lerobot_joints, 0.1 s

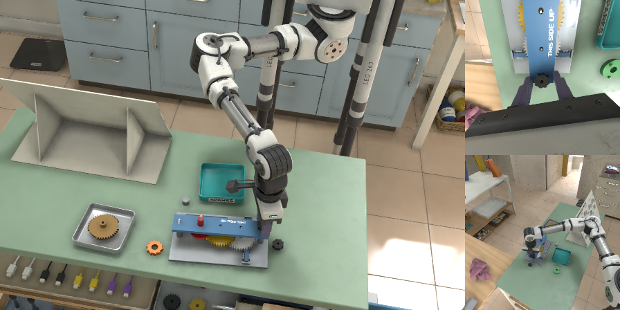R joints 56 98 -95 99 97 -84 -69, 758 -61 940, 0 0 -100, -93 -37 0, 42. Torso joints 673. Base. Camera 1568 -23 2008, -69 -11 -72, -22 97 6
{"j1.pos": 56.0, "j2.pos": 97.7, "j3.pos": -95.2, "j4.pos": 99.0, "j5.pos": 96.7, "j6.pos": -83.8, "j7.pos": -69.4, "grip.pos": 38, "t1.pos": 673.0, "forward.pos": 0.0, "left.pos": 0.0, "turn_left.pos": 0.0}

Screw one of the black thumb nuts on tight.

{"j1.pos": 55.9, "j2.pos": 97.0, "j3.pos": -94.2, "j4.pos": 99.0, "j5.pos": 96.0, "j6.pos": -85.0, "j7.pos": -99.7, "grip.pos": 39, "t1.pos": 671.5, "forward.pos": 0.0, "left.pos": 0.0, "turn_left.pos": 0.0}
